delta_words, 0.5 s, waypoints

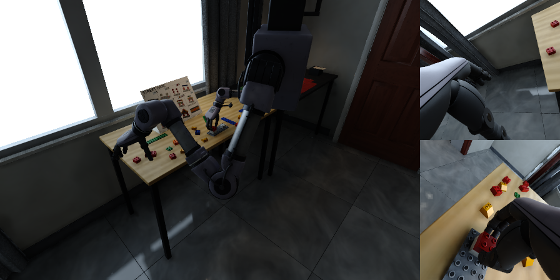R 11 744 1274, 0 100 0, -67 0 -74, 29, tips 15 24 124, 22 68 125, 5 68 125, -12 42 56, -28 39 51. L -283 501 660, 0 100 0, 96 0 -28, 96, tips 15 12 123, 26 -105 124, 5 -106 125, -16 -106 122, -40 -102 103. Base. Camera 789, -1 55 83, 100 1 0

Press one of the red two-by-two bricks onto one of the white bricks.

R right 0 open 17t501490501i501509500m500510500r500499505l500499505 L right 0 B500500500
